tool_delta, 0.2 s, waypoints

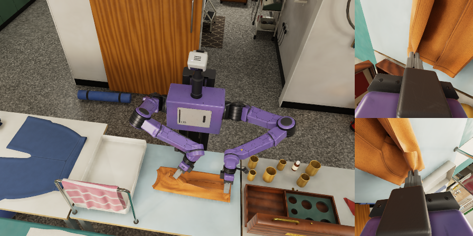R 10 1324 788, -49 85 -21, -37 -42 -83, 4. L 286 1361 718, -6 90 -43, 16 43 89, 2. Base. Camera 2215, 1 73 68, 100 -1 0

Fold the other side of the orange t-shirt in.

R500473511494509514501 L500518502513501499501 B500500500
